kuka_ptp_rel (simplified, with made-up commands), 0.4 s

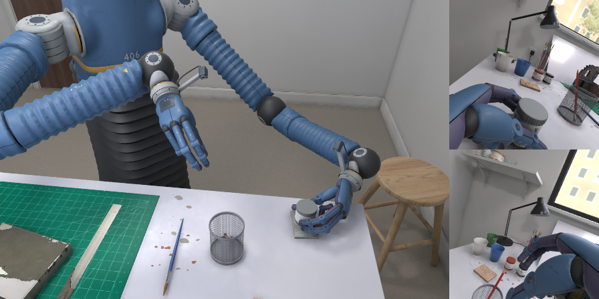R joints 90 44 -74 125 25 -99 109, 749 -135 241, 54 15 -82, 73 -56 38, 72, tips 15 -2 143, 24 85 142, 6 85 142, -9 31 70. L joints 55 19 -25 67 99 -72 5, 877 76 31, -45 -81 -38, -86 50 -5, 50, tips 15 -15 146, 25 -78 143, 6 -82 143, -10 -36 58. Torso joints 234. Camera 1271 -468 735, -63 48 -61, 61 79 -1

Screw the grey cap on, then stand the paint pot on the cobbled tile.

R: GRIP(72.1)
L: PTP_REL {A1 -0.01, A2 0.01, A3 0.00, A4 0.05, A5 -0.01, A6 0.00, A7 0.03}
L: GRIP(71.8)
L: SET_thumb({thumb_x 0.7, thumb_y 18.9, thumb_z -4.1})
L: SET_index({index_x -1.0, index_y -11.4, index_z -0.7})
L: SET_middle({middle_x -0.2, middle_y -10.9, middle_z -1.3})
L: SET_ring({ring_x 0.0, ring_y 2.0, ring_z 6.1})
